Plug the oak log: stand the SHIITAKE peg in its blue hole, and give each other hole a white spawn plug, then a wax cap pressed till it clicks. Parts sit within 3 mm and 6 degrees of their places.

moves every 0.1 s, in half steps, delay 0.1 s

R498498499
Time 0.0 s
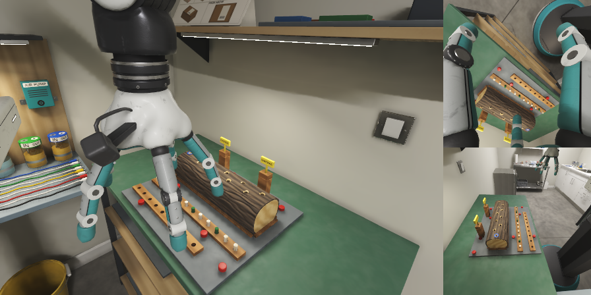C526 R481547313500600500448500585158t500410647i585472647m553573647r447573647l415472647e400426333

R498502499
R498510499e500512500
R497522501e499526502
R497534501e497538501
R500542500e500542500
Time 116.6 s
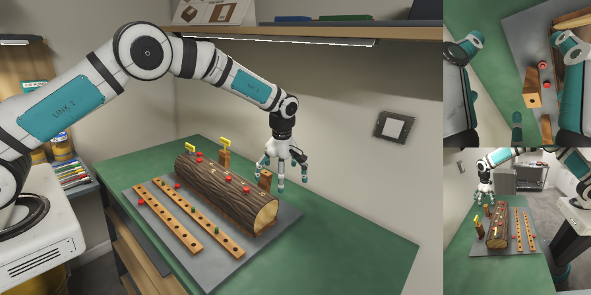C526 R558602419515598510414509550145t500419647i576476647m547565647r453565647l424475647e463504368

R509542512
R506542506
R504538502
R500532500
R498526499
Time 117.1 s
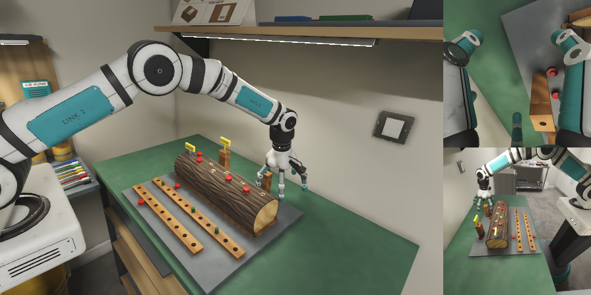C526 R561614422516598510414509550147t500419647i578475647m548566647r452566647l423475647e467512371

R496520498
R499512497
R499502497
hold
hold
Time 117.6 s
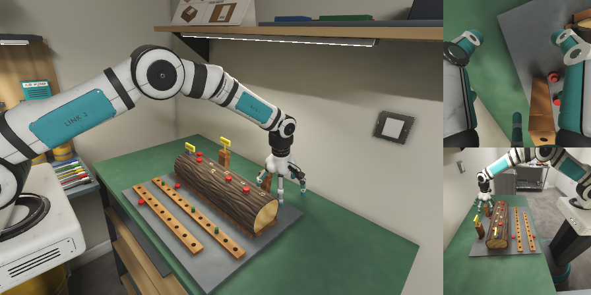C526 R561618422516598510414509550147t500419647i578475647m548566647r452566647l423475647e468514371

R498500499
R498512499
R497526501
R498528499
R501520498503500499500
R507508495
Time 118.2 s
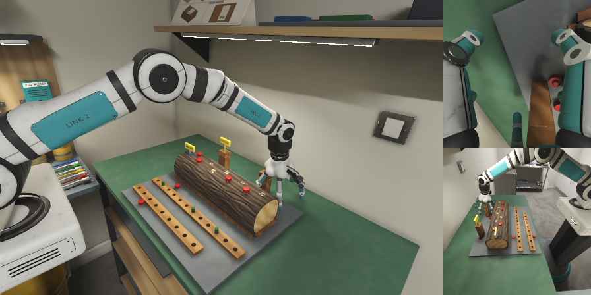C526 R560622422516598510414509550147t500419647i578475647m548566647r452566647l423475647e469516372

R514502492
R523498487
R529498484
R532498483
R529498484
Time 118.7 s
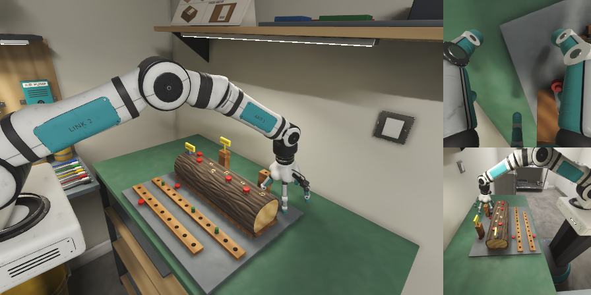C526 R566624420516598511414509550147t500419647i578475647m548566647r452566647l423475647e472520371

R517496489
hold
hold
hold
R502498501
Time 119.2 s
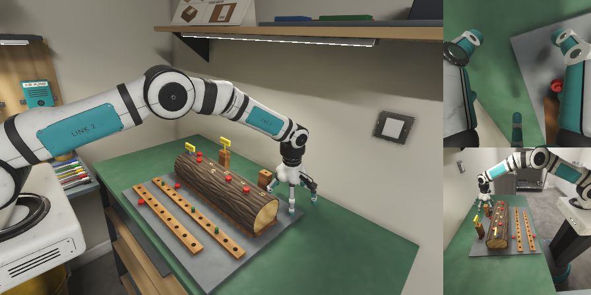C526 R570624418516598511414509550147t500419647i578475647m548566647r452566647l423475647e474524370

R508498502
R515500490
R520500477
R525498468
R526496466m500500499
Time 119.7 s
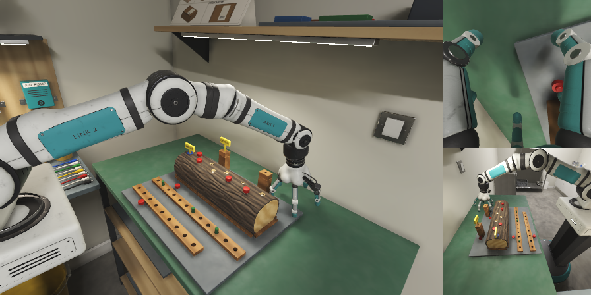C526 R573624416516598511414509550147t500419647i578475647m548566647r452566647l423475647e475527369

R522498469
R520498472
R512498482
hold
hold
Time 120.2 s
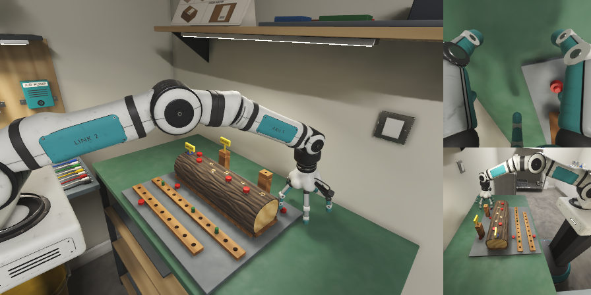C526 R579624408516598511414509550147t500419647i578475647m548566646r452566647l423475647e478531366

hold
R499498506
R503498511
R512498500
R519496483
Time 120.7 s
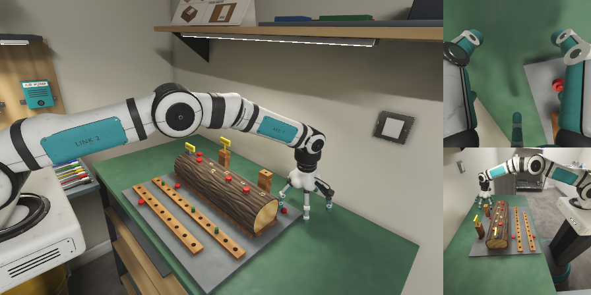C526 R580624410516598511414509550147t500419647i578475647m548566646r452566647l423475647e478532366

R519498469
R519498469
R511498481
hold
hold
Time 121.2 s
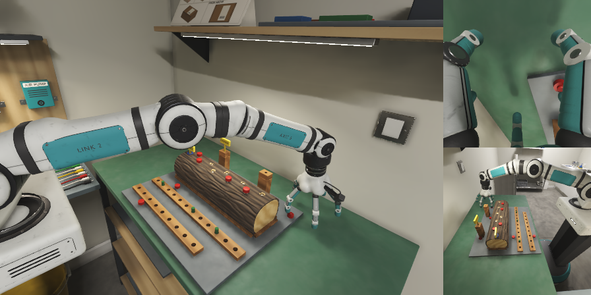C526 R584624404516598511414508550147t500419647i578475647m548566646r452566647l423475647e481538364

R496498498
hold
R499498497
R503496495
R506498489
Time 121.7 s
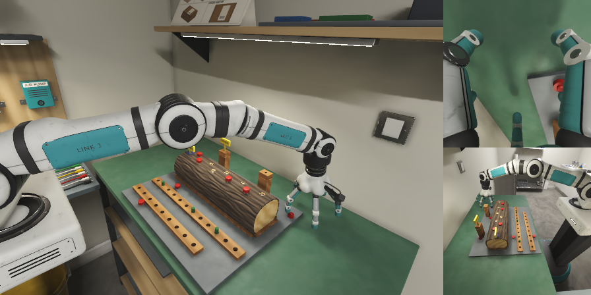C526 R585624404516598511414509550147t500419647i578475647m548566646r452566647l423475647e481538364

R508498486
R509498484
R510498485
R509498487
R505498491
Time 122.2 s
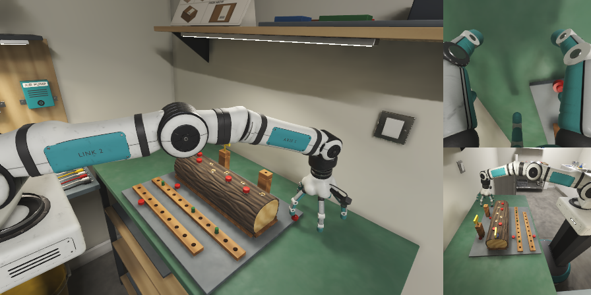C526 R588624400516598511414509550147t500419647i578475647m548566646r452566647l423475647e482542362

R500496496
R496486498m500499501
R496474500
R495466502
R496468503
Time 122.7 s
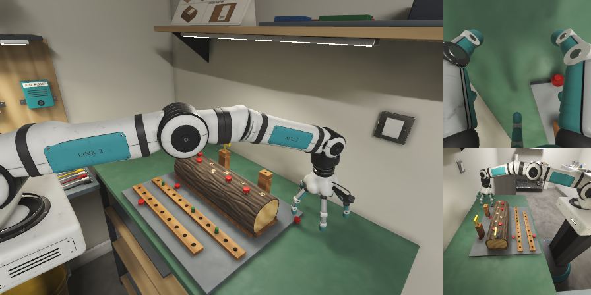C526 R588620400516598511414509550147t500419647i578475647m548566647r452566647l423475647e482542362

R496480500
hold
hold
hold
hold
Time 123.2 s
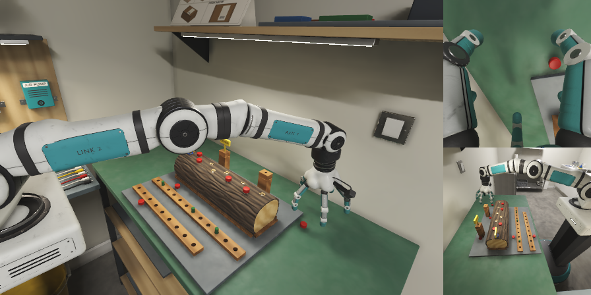C526 R588617400516598511414509550147t500419647i578475647m548566647r452566647l423475647e482539362

hold
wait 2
R496494500t500503500i498501500m499498500r502498500l502501500
R496490500t500507500i494502500m497495500r504495500l505502500
R496486498t500509500i491503500m495493500r505492500l508503500
R495486497499500502500t500509500i490503500m494492500r506491500l510503500
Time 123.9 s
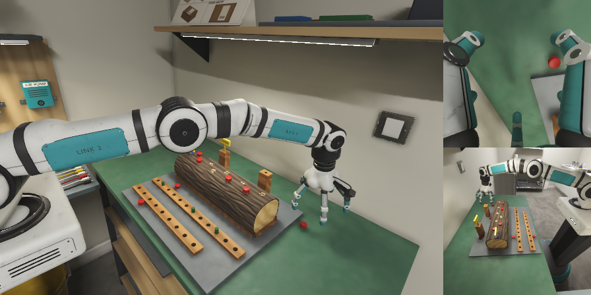C526 R588616400516598511414509550141t500422647i575475647m546564647r454564647l425476647e482539362

R491486495498502504500t500507500i490503500m494491500r506491500l510503500
R488490493t500505500i490503500m494491500r507491500l510503500
R487492491496502503500t500505500i490503500m494491500r507491500l510503500
R483494489496502503500t500506500i490504500m493491500r507491500l511504500
R482498488497502505500t500507500i489504500m493491500r507491500l511504500
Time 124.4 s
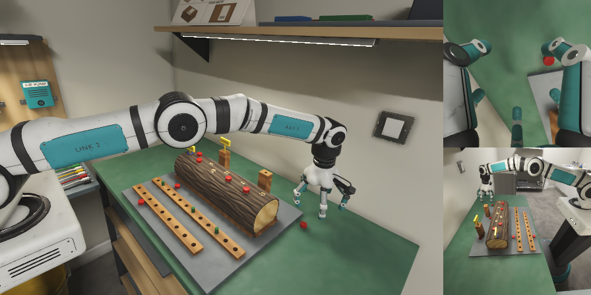C526 R586614399514599509414508551113t500433647i561480647m538551647r463551647l440480647e481536361

R480500487496504507500t500508500i489504500m493491500r507490500l511504500
R480502487496504507500t500508500i489503500m493491500r507490500l511503500
R478504486496504507500t500508500i489503500m493491500r507490500l511503500
R479508484495506509500t500509500i489504500m493490500r507490500l511504500
R478510486495506509500t500510500i488504500m493490500r507490500l511504500
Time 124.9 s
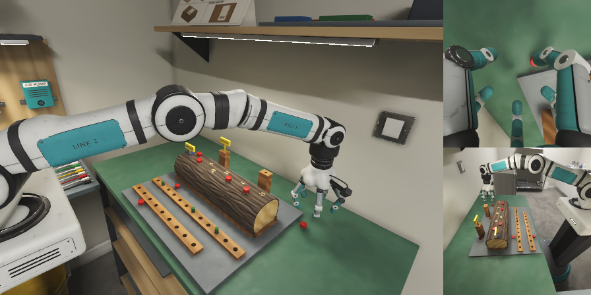C526 R581615395509599506416504554083t500444647i545485647m528538647r473537647l455485647e480532361

R478512486496504507500t500511500i488504500m493490500r507490500l511504500
R480512487496504507500t500511500i488504500m493490500r507490500l512504500
R483512489496504507500t500511500i489504500m493490500r507490500l512504500
R489514491t500511499i494502499m496495499r504495499l506502499
R492514493498502504500t500511499i494502499m496495499r503496499l506502499
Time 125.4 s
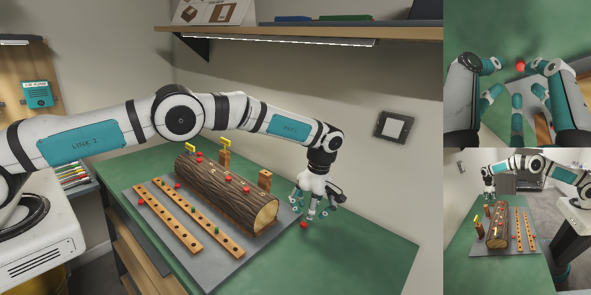C526 R576618392502600502418501557049t500461647i528491647m517524647r483523647l472491647e480532361

R493512496t500511500
R495510497t500501500
R498506499t500503498i492502497m495493497r505494497l508502497
Rt500502500i499500500m500499500r500500501l501500500
Rt500504501
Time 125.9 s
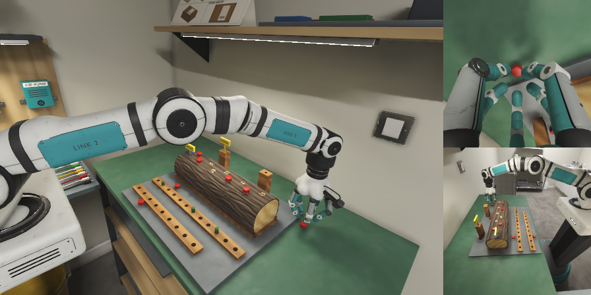C526 R575622391500600501419500558033t500471646i522493646m513518646r487518646l479493646e481534361

hold
Rt500501500i499500500m499500500r501499500l501500500
R496502500t500502500i501500501m500501501r500501500l499500501
R496518500
R496536498t500502500r499501500
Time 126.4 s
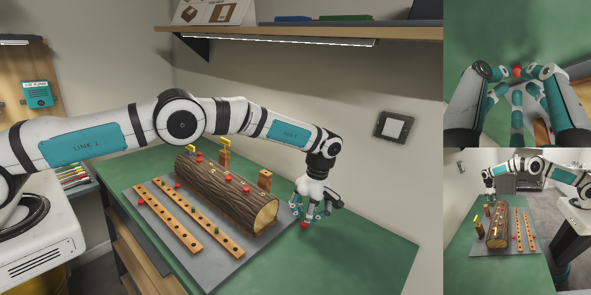C526 R575623391500600501419500558030t500475647i521493646m513518646r487518647l479493646e481534361

R498542499
R498536499t500502500i498501500m499498500r501498500l502501500
R498518499498500499500t500505500i495502500m497495500r503496500l505502500
R496506498t500505500i494502500m496495500r503496500l506502500
Rt500505500i494502500m496495500r503495500l506502500
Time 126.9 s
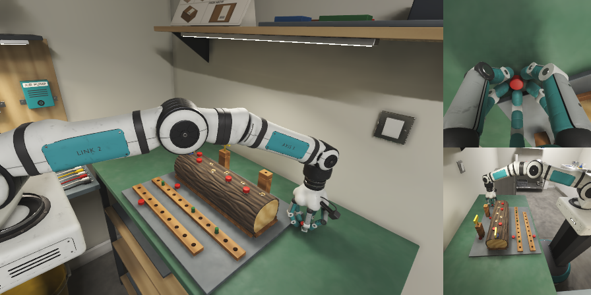C526 R575632391500600500419500558027t500479647i520494647m513517647r487517647l480494647e482540361

Rt500502499i496501498m497497498r502497498l504501498
Rt500505497i492502495m495493495r505493496l508502495
R498498499t500508496i488503493m493490493r507490494l512504493
R498494499t500508496r507491494l512504493
R498480499i489504494
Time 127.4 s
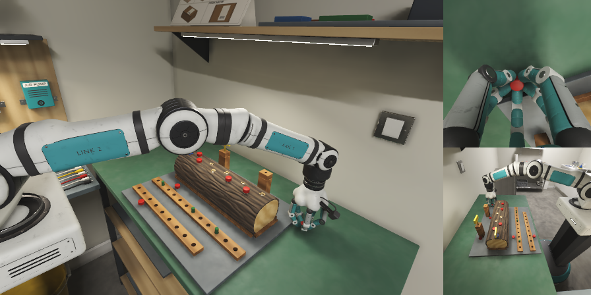C526 R575632391500600500419500558017t500483646i515495646m509513646r490513646l484495646e482540361

R496460500m493491494
R491434500
R483416502
R466412504
R449418506
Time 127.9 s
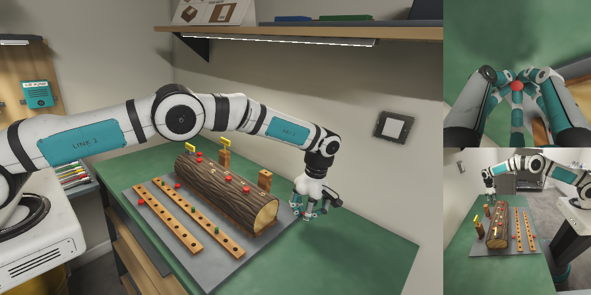C526 R574619391501600500419500558016t500484646i515495646m510513646r491513646l484495646e480530361

R434426507
R422436509
R415448510
R412456511
R415468510
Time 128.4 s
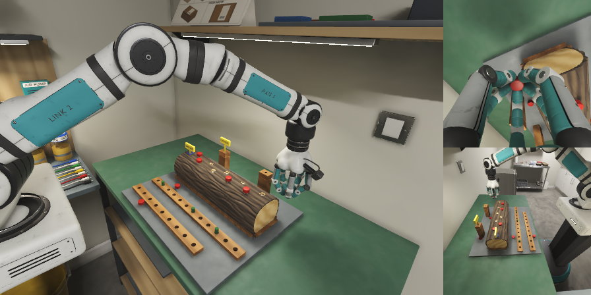C526 R556601394501600500419501558016t500484646i515495646m510513646r491513646l484495646e466503360

R423480508
R446498507
R471510502
R488512500r505491494l511503494
hold
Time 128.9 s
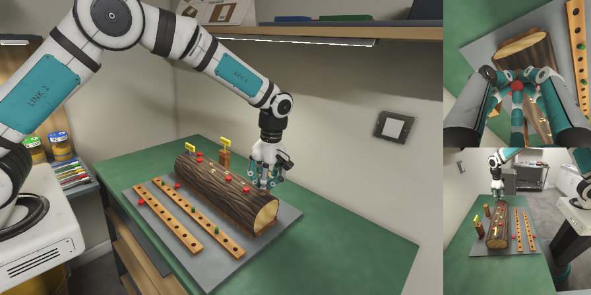C526 R539598396501600500419501558016t500484646i515495646m510513646r491513646l484495646e455491359

hold
hold
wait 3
R501498498
hold
hold
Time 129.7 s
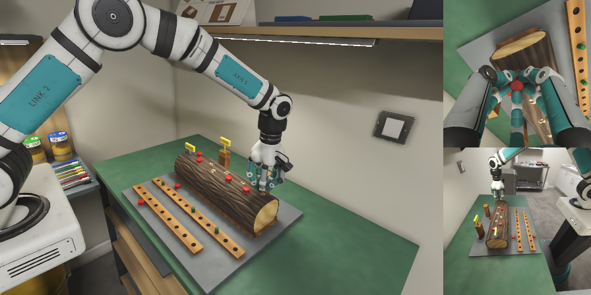C526 R539599396500600500419500558016t500484646i515495646m509513646r490513646l484495646e455491359

hold
R496508498
R496516498t500506497i492502496m495493496r504494497l508503496
R498522499t500502499i497501499m498498499r501498499l503501499
R499520497t500499500i501500500m500501500r500501500l499500500
R499512497
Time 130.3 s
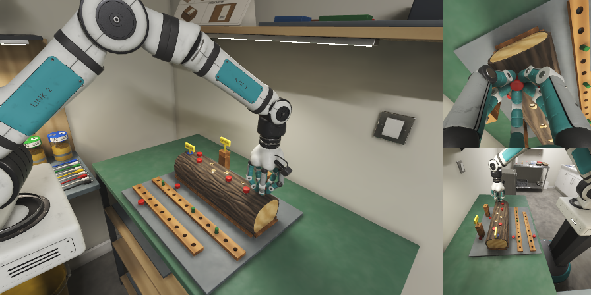C526 R539602396500600500419500558017t500483646i516495646m510513647r490514646l484495647e456492360

Rt500499500m501500500r500500499
R498498499t500499500i501500500m501500500r499500500l499499500
Rt500497500i503499500m502502500r498502500l497499500
Rt500495500i506498500m504506500r496505500l494498500
R498494499502502501500t500498500i502499500m502502500r499502500l498499500
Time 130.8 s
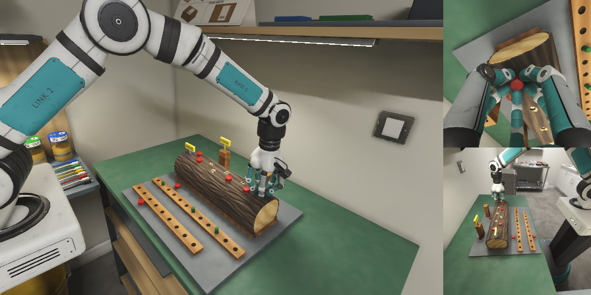C526 R539604396500600500419500558022t500480646i518494646m511515647r488515646l481494647e457493360

R498478499t500496500i504498500m503504500r498504500l496499500
R499458497500504500500m501502500
R498436499502512501500t500494500i506498500m503505500r496505500l495498500
R499420506503520504500t500492500i508497500m505507500r495507500l492498500
R499416515503526504500t500490500i510497500m506509500r493509501l490497500
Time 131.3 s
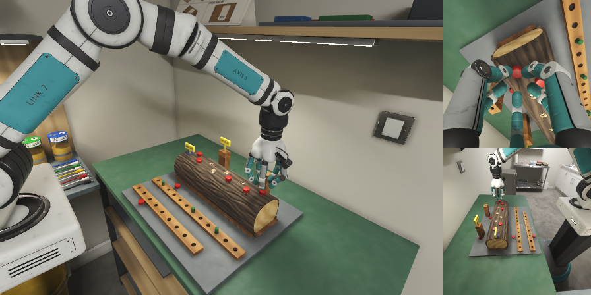C526 R539593397499600501423499564035t500474646i524492646m515521647r485521646l476492646e454490359

R501424528503528504500t500489500i511497500m507509500r493510501l489496500
R499442543504530505500t500489500i512496500m507510500r493510500l489496500
R500466555504532505500t500489500i512496500m507510500r493510500l489496500
R499492559504532505500t500489500i512496500m507510500r493510500l488496500
R498510561504530505500t500489500i511496500m507510500r493510500l488496500
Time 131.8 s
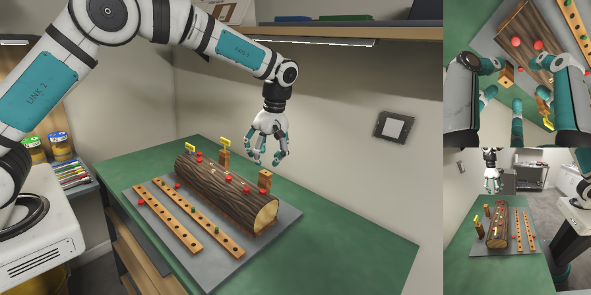C526 R539578408497600505444494582069t500457646i540487646m525534647r475535646l460487646e453489360

R499524559504530505500t500488500i511496500m507510500r493510500l488496500
R500530555504530505500t500488500i511496500m507510500r493510500l489496500
R500536550505532503500t500488500i512496500m507510500r493509500l489497500
R499538547505532503500t500489500i512497500m507509500r493509500l489497500
R498540545504530505500t500489500i511497500m507509500r493509500l488497500
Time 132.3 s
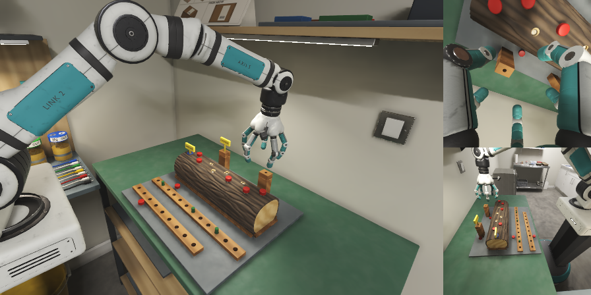C526 R540586423495599510470489595105t500439646i557481646m535549647r465549647l443482647e457497367

R498544545504530505500t500489500i511497500m507509500r493510500l488496500
R500548546505530503500t500489500i511496500m507510500r493510500l489496500
R498552545505530503500t500489500i511496500m507510500r493510500l489496500
R498556545505532503500t500489500i511496500m507510500r493509500l489496500
R499562543504530505500t500491501i511496500m507509500r493509500l489496500
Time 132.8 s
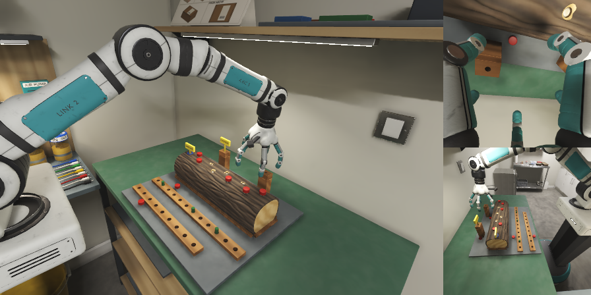C526 R540600436494599515499485599140t500422647i574476647m546563647r454563647l426476647e461505374

R500568541503528504500t500490500i510497500m506508500r494508500l490497500
R500568534504524502500
R498554520504516500500r499502500
R498536508503508499500
R497516501
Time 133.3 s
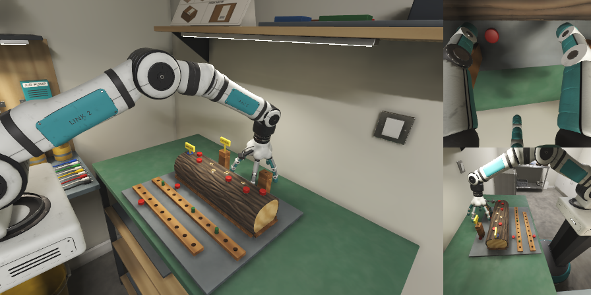C526 R540616446495598519521483596158t500410647i586472647m553573647r447573647l414472647e465516380

hold
R499498497
hold
R499504497
R497522496
R497536496
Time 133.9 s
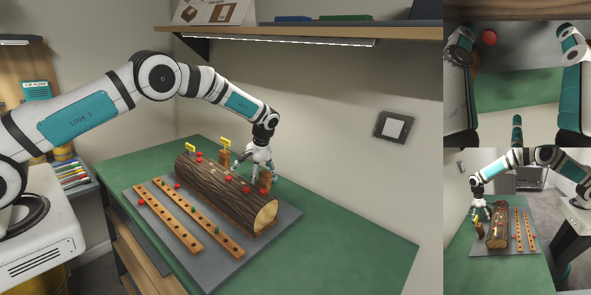C526 R540619446496598519521482596158t500410647i586472647m553573647r447573647l414472647e465517380

R499534497
R500522500
R497510505
R497500514
R496496523
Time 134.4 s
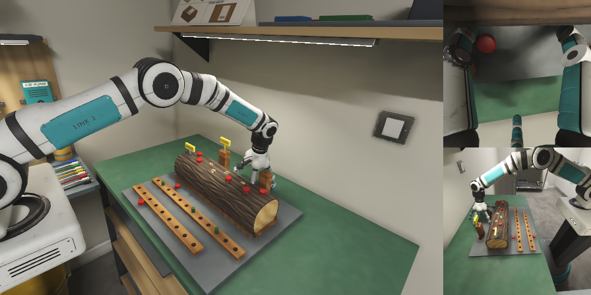C526 R539626447495598519521483596158t500410647i586472647m553573647r447573647l414472647e466521381

R495498529
R495500529
R495498525
R497498514
hold
